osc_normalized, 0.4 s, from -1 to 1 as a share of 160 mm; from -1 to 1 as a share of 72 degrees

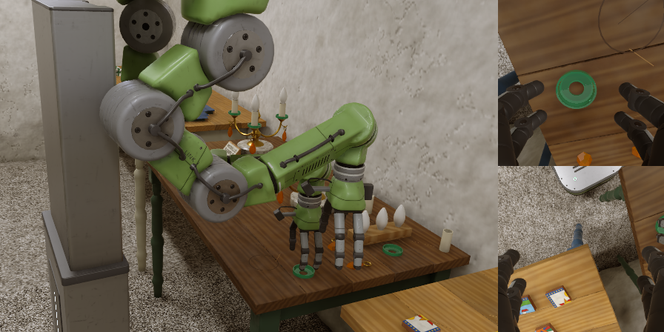R 360 -188 223, 0 0 -100, 40 92 0, 126, tips 18 -74 147, 18 74 147, -18 74 147, -18 -74 147. L 444 41 55, 1 1 -100, 30 95 1, 80, tips 19 48 147, 18 -48 147, -18 -47 147, -18 48 147. Base. Camera -255 -902 722, 45 82 -34, 88 -46 5

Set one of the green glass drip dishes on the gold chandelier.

[0.000, 0.000, 0.000, 0.000, 0.000, 0.000, -1.00, 0.000, 0.000, 0.000, 0.000, 0.000, 0.000, 0.000, 0.000, 0.000, 0.000, 0.000, 0.000, -0.005, -0.027, -0.060, 0.001, 0.003, -0.008, -0.28, 0.000, 0.000, 0.000, 0.000, 0.000, 0.000, 0.000, 0.000, 0.000, 0.000, 0.000, 0.000, 0.000, 0.000, 0.000]
